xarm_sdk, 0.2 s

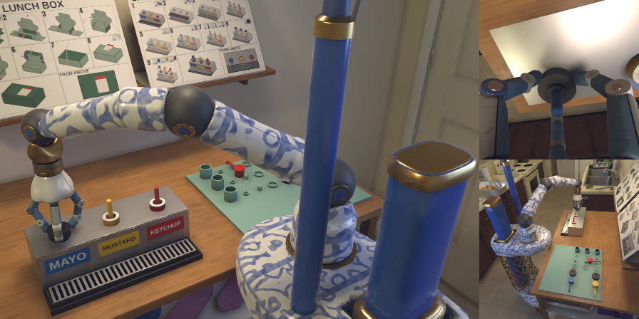R 397 489 136, -2 1 -100, -68 -74 0, 46, tips 0 -33 146, 25 14 145, -28 12 147. Base. Camera -550 630 790, 73 -49 -47, -54 -84 2
arm.set_servo_cartesian([396.7, 488.6, 135.6, 179.9, 1.2, -42.7])
arm.set_gripper_position(275)
arm.move_thumb(0.0, -33.2, 146.3)
arm.move_index(25.3, 14.1, 145.4)
arm.move_middle(-28.1, 12.4, 146.6)
base.move(0.0, 0.0, 0.0)

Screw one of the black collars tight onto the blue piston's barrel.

arm.set_servo_cartesian([397.1, 487.9, 133.3, 179.7, 0.7, -47.7])
arm.set_gripper_position(185)
arm.move_thumb(0.0, -22.7, 143.6)
arm.move_index(19.4, 11.8, 144.3)
arm.move_middle(-16.1, 8.4, 143.6)
